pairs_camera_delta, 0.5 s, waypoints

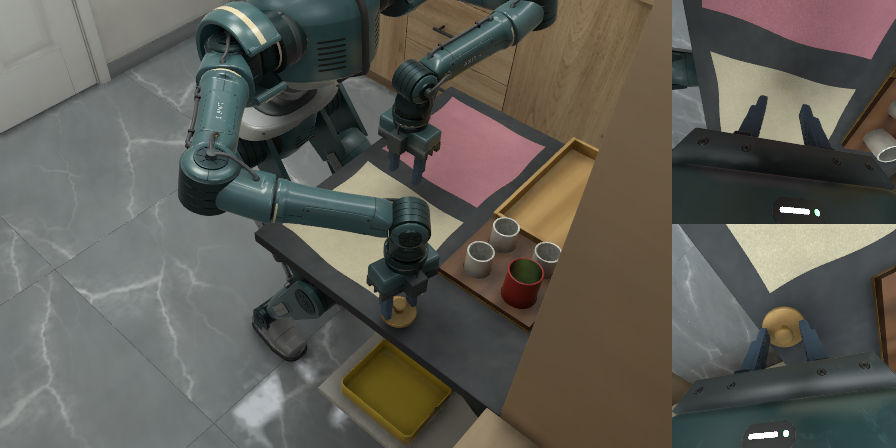R 107 138 1187, -1 67 74, 85 -38 36, 42. L 134 -102 1344, 0 68 74, 73 51 -46, 46. Base. Camera 1001, 0 -67 -74

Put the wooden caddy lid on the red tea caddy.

R: position x=+0 y=+0 z=+0 grip=+1 | L: position x=+0 y=+5 z=+7 rotation rx=+0.0 ry=-0.1 rz=+0.0 | base forward=+0 left=+0 turn_left=+0.0
